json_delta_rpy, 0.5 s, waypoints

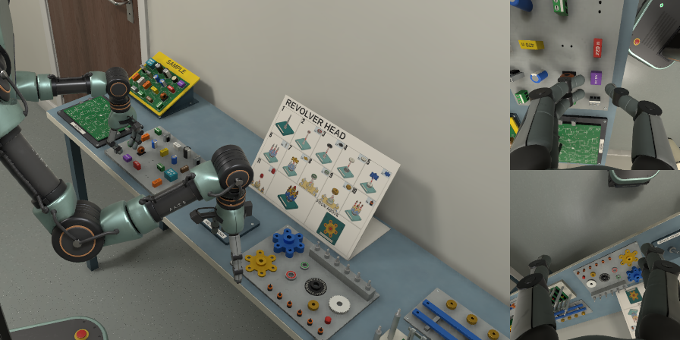R 509 -359 243, 0 0 -100, 0 100 0, 126, tips 0 -75 146, 12 74 147, -12 74 147. L 374 308 53, 4 2 -100, -91 -42 -4, 29, tips 0 23 145, 12 -23 147, -12 -23 147. Base. Camera 229 -1244 1245, 27 72 -64, 95 -30 6

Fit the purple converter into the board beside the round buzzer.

{"right": {"position": {"x": 0.2, "y": 1.0, "z": 0.2}}, "left": {"position": {"x": -0.1, "y": -1.0, "z": -22.3}, "rotation": {"roll": 0.2, "pitch": 0.1, "yaw": 0.5}, "thumb": {"thumb_x": 0.0, "thumb_y": 0.0, "thumb_z": -0.1}, "index": {"index_x": 0.0, "index_y": 0.7, "index_z": -0.1}, "middle": {"middle_x": 0.0, "middle_y": -0.1, "middle_z": -0.1}}, "base": {"forward": -0.1, "left": -0.1, "turn_left": 0.0}}
